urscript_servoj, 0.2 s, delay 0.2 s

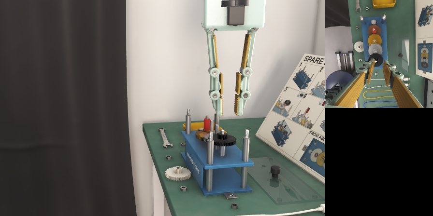R joints 50 40 98 -1 41 -38, 547 -620 191, 0 -2 -100, -21 -98 2, 30. Torso joints 202. Base. Camera -143 -348 370, 95 -17 -25, -18 -98 0
servoj([0.8722, 0.7016, 1.7057, -0.0136, 0.7184, -0.6548])
rq_move(212)
set_torso([0.202])
set_base([0.000, 0.000, 0.0000])

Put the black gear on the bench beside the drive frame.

servoj([0.8667, 0.7482, 1.7331, -0.0003, 0.6625, -0.8490])
set_base([0.000, 0.000, 0.0002])
